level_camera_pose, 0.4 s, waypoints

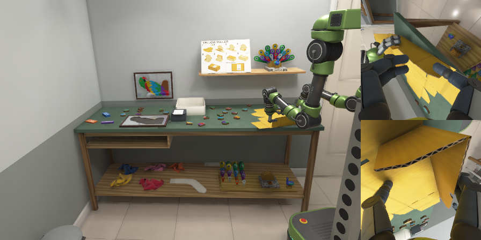R 851 662 1829, -35 89 -29, -3 -32 -95, 120, tips 0 -69 146, 12 68 147, -12 68 147. L 683 615 1712, 68 65 32, -65 75 -14, 44, tips 0 31 130, 12 -30 130, -12 -30 131. Base. Camera 703, -1 33 94, 100 4 0
R713665707465589471497468405120t500500500i500500500m500500500 L671654678568565532435575486044t500500500i500500500m500500500 B500500500

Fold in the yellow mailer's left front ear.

R713669706465588466497463407121t500498500m500497501 L672658687570564533437576486044
